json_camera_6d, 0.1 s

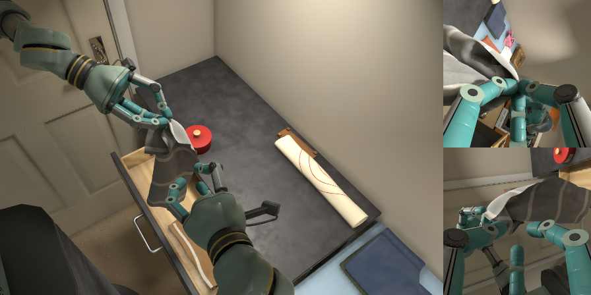R -48 59 573, -36 -49 79, -43 84 32, 28, tips 0 -23 146, 19 11 145, -19 11 146. L -112 -54 625, 85 50 18, 53 -82 -21, 1, tips 0 10 145, 8 -3 144, -7 -3 144. Base. Camera 1732, 2 -60 -80
{"right": {"position": [-0.048, 0.059, 0.573], "rotation": [0.829, 0.222, 0.513, -0.426, 0.845, 0.323], "gripper": 0.028, "thumb": [0.000, -0.023, 0.146], "index": [0.019, 0.011, 0.145], "middle": [-0.019, 0.011, 0.146]}, "left": {"position": [-0.112, -0.054, 0.625], "rotation": [-0.044, -0.273, 0.961, 0.526, -0.824, -0.210], "gripper": 0.001, "thumb": [0.000, 0.010, 0.145], "index": [0.008, -0.003, 0.144], "middle": [-0.007, -0.003, 0.144]}, "base": [0.000, 0.000, 0.000]}

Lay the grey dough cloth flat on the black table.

{"right": {"position": [-0.060, 0.027, 0.569], "rotation": [0.914, 0.066, 0.401, -0.241, 0.883, 0.404], "gripper": 0.027, "thumb": [0.000, -0.022, 0.147], "index": [0.020, 0.011, 0.146], "middle": [-0.020, 0.011, 0.147]}, "left": {"position": [-0.112, -0.054, 0.625], "rotation": [-0.044, -0.273, 0.961, 0.526, -0.824, -0.210], "gripper": 0.000, "thumb": [0.000, -0.003, 0.138], "index": [-0.009, 0.005, 0.133], "middle": [0.010, 0.006, 0.133]}, "base": [0.000, 0.000, 0.000]}
